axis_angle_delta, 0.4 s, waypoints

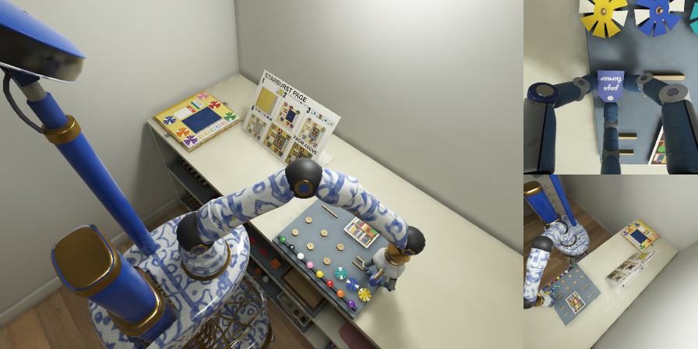R 430 -418 42, -1 -1 -100, 51 86 -1, 31, tips 0 -24 146, 20 12 146, -20 12 146. Base. Camera -65 -392 983, 42 45 -79, 72 -69 0

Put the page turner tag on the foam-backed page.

position: 0.0 0.0 2.4; gripper: 2.9; thumb: 0.0 0.1 0.0; index: -0.1 -0.1 0.0; middle: 0.0 0.0 0.0
